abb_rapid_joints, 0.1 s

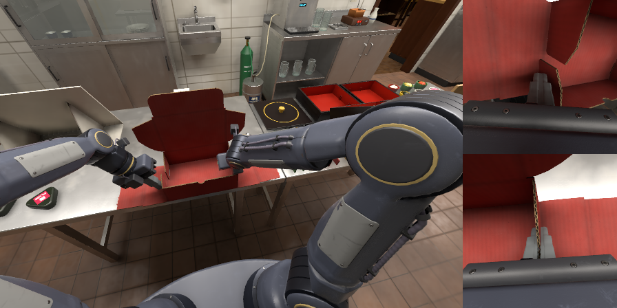R joints -48 20 -30 121 -49 25 59, 463 -118 20, 53 0 -85, -1 -100 0, 2. L joints -8 17 -4 107 7 56 0, 419 134 37, 1 -42 -91, 0 -91 42, 0. Torso joints 385. Base. Camera 47 -18 548, 65 -16 -74, -23 -97 0
T_ROB_R: MoveAbsJ [-48.1,20.1,-29.6,120.9,-48.7,24.6,58.9], vmax, fine, tool0;
T_ROB_R: g_MoveTo 2.3;
T_ROB_L: MoveAbsJ [-7.5,16.5,-3.6,106.8,7.1,55.8,0.4], vmax, fine, tool0;
T_ROB_L: g_MoveTo 0.0;
Set_torso [385.4];
Set_base [0.0,0.0,0.0];

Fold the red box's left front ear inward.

T_ROB_R: MoveAbsJ [-50.2,21.5,-32.8,122.3,-53.4,20.9,63.7], vmax, fine, tool0;
T_ROB_R: g_MoveTo 0.1;
T_ROB_L: MoveAbsJ [-15.9,21.2,-3.7,102.4,-0.1,59.1,13.4], vmax, fine, tool0;
Set_torso [384.5];
Set_base [0.1,0.0,0.0];
